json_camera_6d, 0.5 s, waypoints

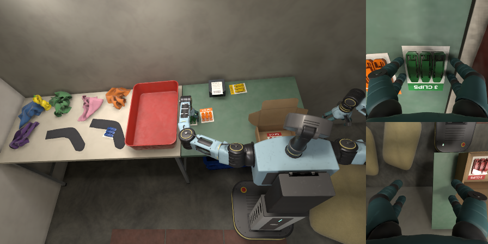R 826 -1 1235, 15 50 85, -99 6 14, 93, tips 19 -55 131, 19 54 131, -19 54 131, -19 -54 131. L 52 -22 1613, 14 50 85, -99 7 13, 89, tips 18 52 131, 19 -53 132, -19 -52 131, -19 52 132. Base. Camera 1390, -15 -50 -85
{"right": {"position": [0.826, -0.001, 1.235], "rotation": [-0.021, 0.862, -0.507, -0.989, 0.057, 0.138], "gripper": 0.093, "thumb": [0.019, -0.055, 0.131], "index": [0.019, 0.054, 0.131], "middle": [-0.019, 0.054, 0.131], "ring": [-0.019, -0.054, 0.131]}, "left": {"position": [0.052, -0.022, 1.613], "rotation": [-0.009, 0.861, -0.509, -0.989, 0.066, 0.129], "gripper": 0.089, "thumb": [0.018, 0.052, 0.131], "index": [0.019, -0.053, 0.132], "middle": [-0.019, -0.052, 0.131], "ring": [-0.019, 0.052, 0.132]}, "base": [0.000, 0.000, 0.000]}

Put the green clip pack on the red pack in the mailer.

{"right": {"position": [0.826, -0.001, 1.235], "rotation": [-0.021, 0.862, -0.506, -0.989, 0.057, 0.138], "gripper": 0.093, "thumb": [0.019, -0.055, 0.131], "index": [0.019, 0.055, 0.131], "middle": [-0.019, 0.054, 0.131], "ring": [-0.019, -0.054, 0.131]}, "left": {"position": [0.053, -0.023, 1.614], "rotation": [-0.008, 0.861, -0.508, -0.990, 0.066, 0.128], "gripper": 0.071, "thumb": [0.018, 0.041, 0.131], "index": [0.019, -0.043, 0.131], "middle": [-0.019, -0.040, 0.131], "ring": [-0.019, 0.042, 0.131]}, "base": [0.000, 0.000, 0.000]}
